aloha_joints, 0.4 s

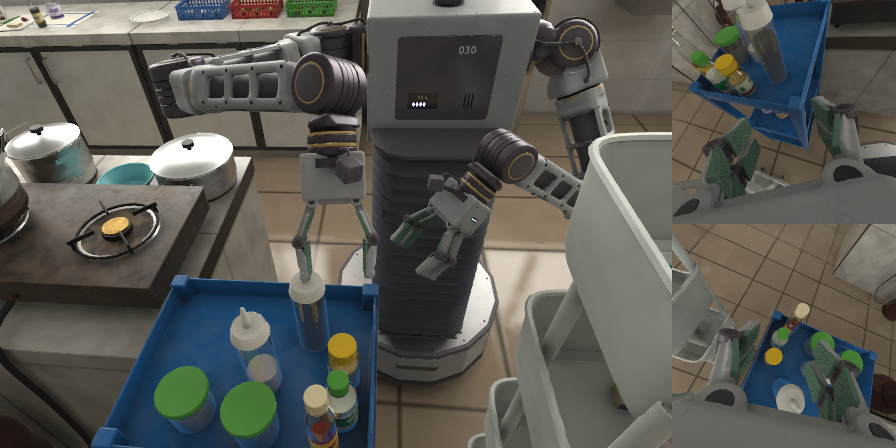R joints 96 51 -78 109 -109 82 50, 648 -185 1082, 58 6 -81, 12 -99 1, 70. L joints 32 22 -42 127 -136 82 4, 478 -65 929, 35 -62 -71, -87 -49 0, 78. Torso joints 264. Camera 1020 -126 1500, -73 -11 -67, -10 99 -6
[0.559, 0.391, -0.738, 2.208, -2.366, 1.435, 0.069, 0.69, 1.671, 0.897, -1.364, 1.898, -1.907, 1.431, 0.880, 0.63, 0.264]

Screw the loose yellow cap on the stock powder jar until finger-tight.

done
